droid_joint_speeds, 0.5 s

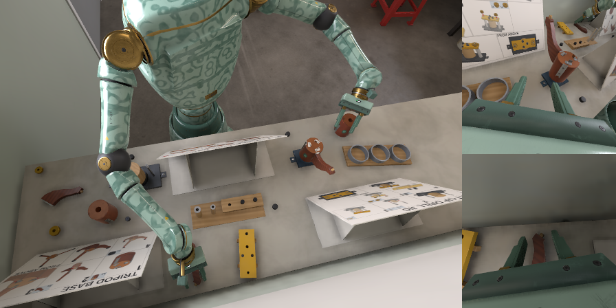R joints 56 42 -54 59 -155 55 22, 664 -443 35, 56 -17 -81, -28 -96 1, 50. L joints 61 58 -66 66 -60 65 -105, 584 336 134, 37 -76 -53, -90 -44 0, 50. Torso joints 305. Base. Camera 690 -358 966, -31 29 -91, 62 79 4

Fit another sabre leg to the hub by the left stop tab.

[-0.04, -0.05, 0.00, -0.06, -0.03, -0.08, 0.04, 0.55, 0.00, 0.00, 0.00, 0.00, 0.00, 0.00, 0.00, 0.55, 0.000, 0.000, 0.000, 0.000]
